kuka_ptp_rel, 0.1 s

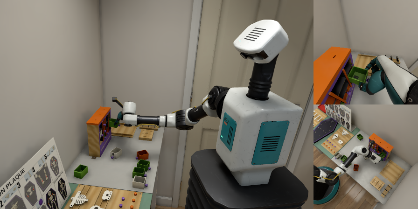R joints 10 47 74 0 -72 123, 432 -699 156, 51 -24 -83, -42 -91 0, 25, tips 15 19 124, 15 73 125, 7 45 63, -10 43 56, -22 42 51. Torso joints 415. Base. Camera 447 611 831, -18 -90 -39, -98 18 5

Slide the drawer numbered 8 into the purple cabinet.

PTP_REL {A1 -0.66, A2 0.55, A3 0.02, A4 0.30, A5 1.30, A6 -0.50}
GRIP(9.2)
